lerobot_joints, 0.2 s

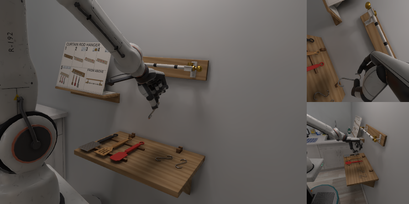R joints -11 -9 131 65 0 -95, 620 107 257, 46 -22 -86, 78 57 26, 10, tips 24 45 155, 25 89 157, 9 64 89, -14 61 79, -32 59 72. Torso joints 574. Base. Camera -42 -453 448, 73 65 -20, 67 -74 7
{"j1.pos": -11.4, "j2.pos": -8.7, "j3.pos": 130.5, "j4.pos": 64.5, "j5.pos": -0.1, "j6.pos": -95.4, "grip.pos": 8, "thumb_x.pos": 24.0, "thumb_y.pos": 44.8, "thumb_z.pos": 155.0, "index_x.pos": 24.7, "index_y.pos": 89.3, "index_z.pos": 156.5, "middle_x.pos": 9.0, "middle_y.pos": 63.7, "middle_z.pos": 89.2, "ring_x.pos": -14.1, "ring_y.pos": 61.4, "ring_z.pos": 79.3, "little_x.pos": -31.7, "little_y.pos": 59.1, "little_z.pos": 72.0, "t1.pos": 574.1, "forward.pos": 0.0, "left.pos": 0.0, "turn_left.pos": 0.0}

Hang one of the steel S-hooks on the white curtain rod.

{"j1.pos": -16.2, "j2.pos": -12.6, "j3.pos": 133.4, "j4.pos": 64.3, "j5.pos": -14.5, "j6.pos": -86.8, "grip.pos": 0, "thumb_x.pos": 27.0, "thumb_y.pos": 61.7, "thumb_z.pos": 147.0, "index_x.pos": 27.1, "index_y.pos": 74.2, "index_z.pos": 148.6, "middle_x.pos": 9.0, "middle_y.pos": 63.7, "middle_z.pos": 89.1, "ring_x.pos": -14.5, "ring_y.pos": 61.1, "ring_z.pos": 79.9, "little_x.pos": -31.2, "little_y.pos": 59.1, "little_z.pos": 71.9, "t1.pos": 574.1, "forward.pos": -0.1, "left.pos": -0.1, "turn_left.pos": 0.0}
